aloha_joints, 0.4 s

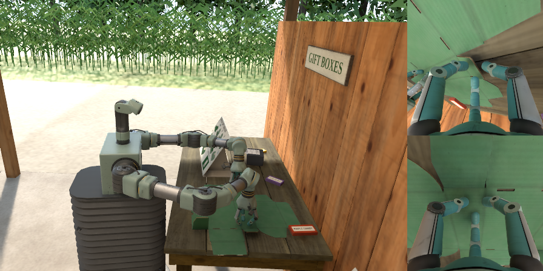R joints 89 35 -89 76 125 -110 -68, 591 -244 17, 0 0 -100, -82 57 0, 29, tips 0 -22 146, 20 12 146, -19 11 146. L joints 86 11 -78 53 -115 102 95, 628 11 46, -3 -35 -94, 9 93 -35, 29, tips 0 23 146, 20 -11 147, -19 -12 146. Torso joints 252. Base. Camera 168 -1367 904, 17 92 -36, 99 -16 5
[1.509, 0.186, -1.358, 0.929, -2.007, 1.778, 1.656, 0.21, 0.000, 0.023, 0.146, 0.020, -0.011, 0.147, -0.019, -0.012, 0.146, 1.557, 0.614, -1.546, 1.327, 2.174, -1.923, -1.194, 0.21, 0.000, -0.022, 0.146, 0.020, 0.012, 0.146, -0.019, 0.011, 0.146, 0.252, 0.000, 0.000, 0.000]

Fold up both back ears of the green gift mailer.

[1.492, 0.151, -1.316, 0.899, -1.979, 1.748, 1.669, 0.21, 0.000, 0.022, 0.147, 0.019, -0.012, 0.147, -0.020, -0.012, 0.147, 1.549, 0.612, -1.545, 1.321, 2.171, -1.918, -1.202, 0.21, 0.000, -0.023, 0.147, 0.020, 0.012, 0.146, -0.020, 0.012, 0.146, 0.252, 0.000, 0.000, 0.000]
